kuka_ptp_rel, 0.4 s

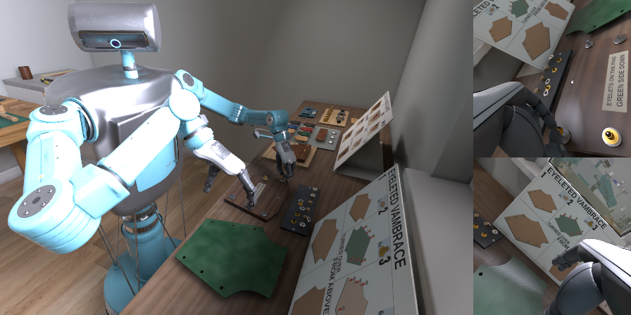R joints 90 39 -62 124 56 -104 71, 499 -143 203, 1 0 -100, 100 0 1, 96, tips 15 -12 123, 21 106 124, 4 106 125. L joints 46 48 -33 106 62 -70 -5, 536 238 38, 0 0 -100, -77 64 0, 0, tips 18 -36 107, 19 -54 109, 7 -44 65. Torso joints 231. Base. Camera 719 -563 569, -37 79 -49, 90 44 1

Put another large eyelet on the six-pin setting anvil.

L: PTP_REL {A1 -0.27, A2 -0.18, A3 -0.11, A4 -0.79, A5 -0.08, A6 0.60, A7 -0.67}
